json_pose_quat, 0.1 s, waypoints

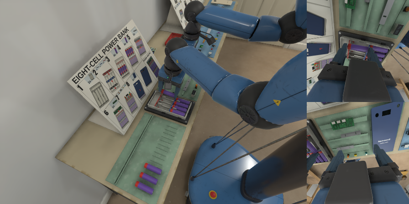R 421 -217 104, 0 0 -100, 0 -100 0, 94. L 449 -35 65, 12 0 -99, -99 1 -12, 64. Base. Camera 270 422 626, 30 -53 -79, -91 -42 -7
{"right": {"position": [0.421, -0.217, 0.104], "rotation": [0.000, 1.000, 0.000, 0.000], "gripper": 0.094}, "left": {"position": [0.449, -0.035, 0.065], "rotation": [0.043, -0.702, 0.709, -0.042], "gripper": 0.064}, "base": [0.000, 0.000, 0.000]}

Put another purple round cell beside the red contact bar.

{"right": {"position": [0.420, -0.217, 0.104]}, "left": {"position": [0.449, -0.035, 0.063], "rotation": [0.044, -0.701, 0.710, -0.043], "gripper": 0.054}}
